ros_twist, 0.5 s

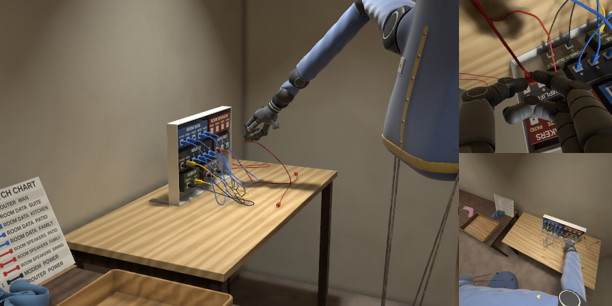R 494 -1057 1045, 58 -28 -76, 72 62 32, 0, tips 0 -24 170, 15 3 173, -15 -25 119. Base. Camera 655 1443 1573, -3 -97 -23, -100 3 0

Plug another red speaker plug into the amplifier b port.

twist: {linear: {x: 0.132, y: -0.065, z: -0.073}, angular: {x: 0.00, y: 0.00, z: 0.02}}
gripper: {position: 0.000}
thumb: {thumb_x: 0.000, thumb_y: 0.000, thumb_z: 0.000}
index: {index_x: 0.000, index_y: 0.000, index_z: 0.000}
middle: {middle_x: 0.000, middle_y: 0.000, middle_z: 0.000}
cmd_vel: {linear: {x: 0.000, y: 0.000}, angular: {z: 0.000}}
